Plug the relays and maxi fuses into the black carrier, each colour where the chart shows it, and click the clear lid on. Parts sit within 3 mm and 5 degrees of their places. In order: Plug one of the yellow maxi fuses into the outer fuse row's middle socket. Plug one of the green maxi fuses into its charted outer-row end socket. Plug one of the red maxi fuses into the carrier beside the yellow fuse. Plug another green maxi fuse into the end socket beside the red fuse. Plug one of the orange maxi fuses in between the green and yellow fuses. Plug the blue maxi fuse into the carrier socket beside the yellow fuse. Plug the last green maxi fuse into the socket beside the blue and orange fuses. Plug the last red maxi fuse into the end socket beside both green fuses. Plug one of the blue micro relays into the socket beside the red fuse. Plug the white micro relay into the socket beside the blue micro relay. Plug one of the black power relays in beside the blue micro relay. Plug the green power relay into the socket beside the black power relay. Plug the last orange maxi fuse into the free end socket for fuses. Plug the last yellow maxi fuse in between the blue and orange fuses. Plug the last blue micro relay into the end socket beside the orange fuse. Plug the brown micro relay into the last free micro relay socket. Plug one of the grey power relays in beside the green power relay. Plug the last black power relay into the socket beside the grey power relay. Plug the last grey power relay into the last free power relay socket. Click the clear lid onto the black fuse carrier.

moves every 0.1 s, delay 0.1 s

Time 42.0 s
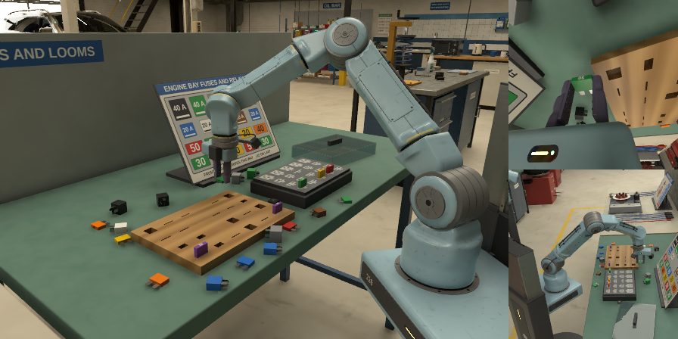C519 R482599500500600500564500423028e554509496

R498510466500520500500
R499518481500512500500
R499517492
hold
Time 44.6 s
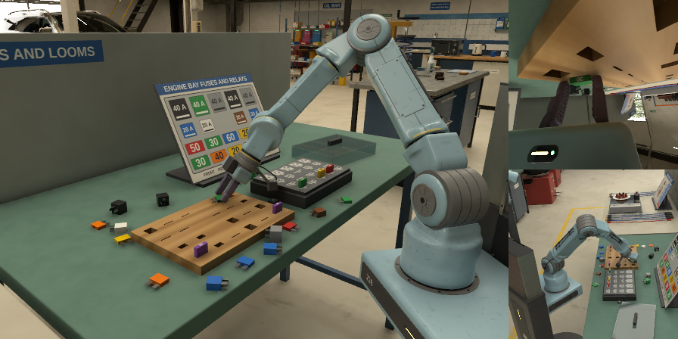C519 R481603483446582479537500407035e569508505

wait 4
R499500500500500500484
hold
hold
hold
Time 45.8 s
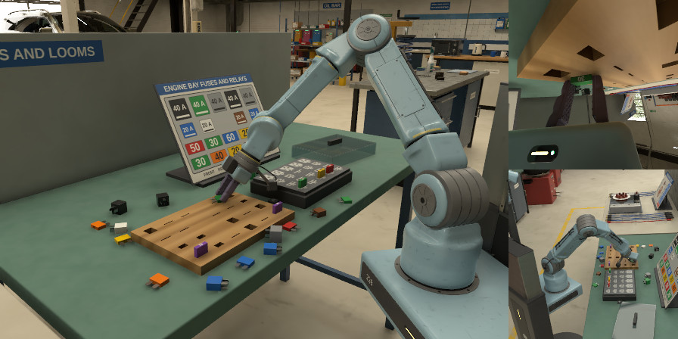C519 R481603483447582479536500407028e569509505

R515467508503506492500
R527469517504511485500
R537478522505514479500e516474470
R545487527505517474500e509479471
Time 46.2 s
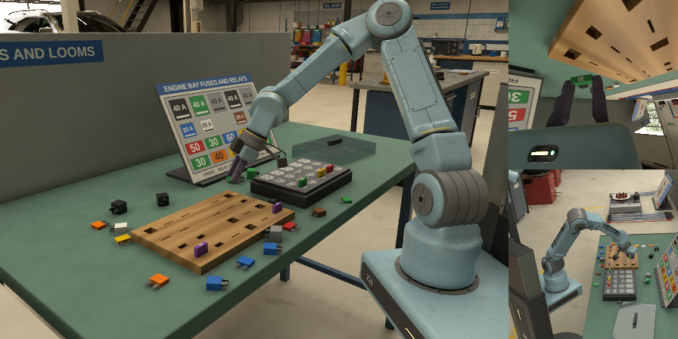C519 R489591488458590489525500403028e577500497

R550493529504518471500
R550494530502519471500
R550494530499519471500
R551494530497519470500
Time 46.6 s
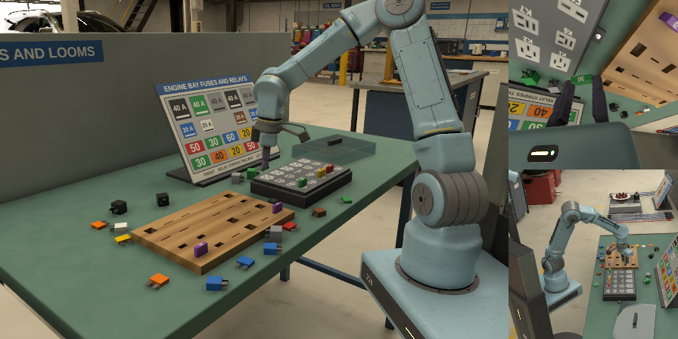C519 R510587501497600500498500400028e579493486

R551495530496519470500e493508512
R550495530494519471500
R550495530491519472500
R550495530489518472500
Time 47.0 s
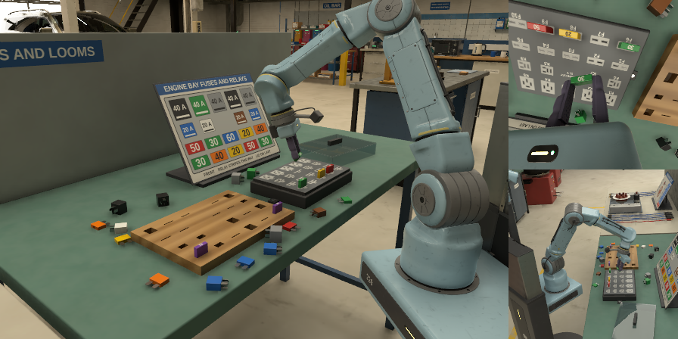C519 R532584514537592487469499405028e577495490

R550495530488518473500
R549495529487518475500e497523530
R542500524487516479500e499524530
R531510519489512485500
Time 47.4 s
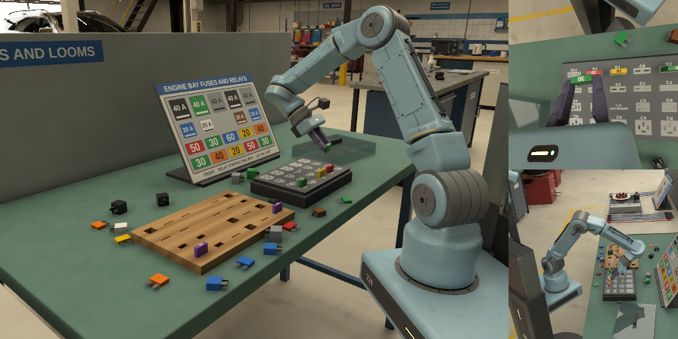C519 R553582527560569460444500417028e575503501

R518520511493507491500
R508526505
R502522501
R500511500
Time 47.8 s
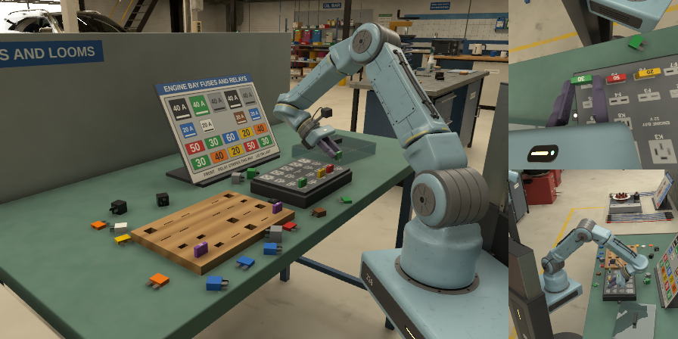C519 R559590531563558448437500422028e574512510

hold
hold
hold
R501501500500500499500
R501502500500499499500
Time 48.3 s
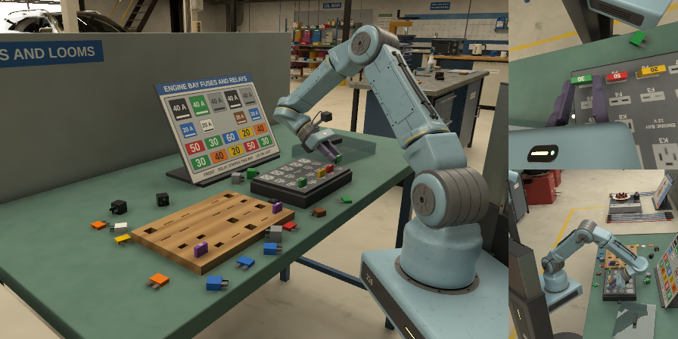C519 R559592531563558449437500422028e574513511

R500504500
R500505500
R500506501
R500506500
